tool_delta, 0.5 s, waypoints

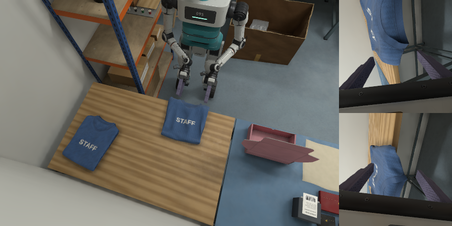R -10 1388 786, -28 40 -87, 12 92 38, 116. L 192 1387 720, -28 40 -87, 13 92 38, 116. Base. Camera 1397, -5 91 41, 100 6 0

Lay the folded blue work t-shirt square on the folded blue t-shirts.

R500514516504501501508 L500514516503500500508
